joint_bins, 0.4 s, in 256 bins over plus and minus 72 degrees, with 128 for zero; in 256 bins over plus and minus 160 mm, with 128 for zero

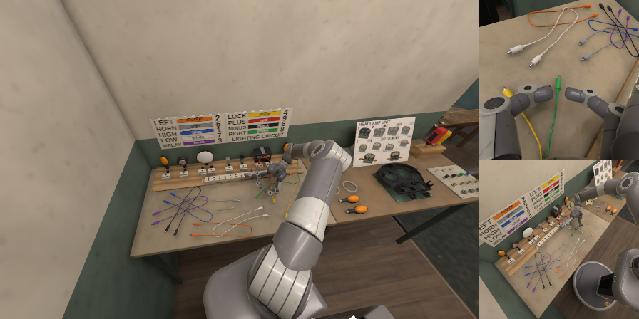R joints 60 75 30 69 -32 101 -104, 495 -239 54, -20 76 -62, 86 44 27, 17, tips 0 -21 158, 30 124 158, 0 19 160, -30 124 157. Torso joints 868. Base. Camera 14 123 890, 64 -29 -71, -41 -91 0

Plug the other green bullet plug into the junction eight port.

124 131 125 123 127 133 133 28 128 128 128 128 128 128 128 128 128 128 128 128 128 128 128 128
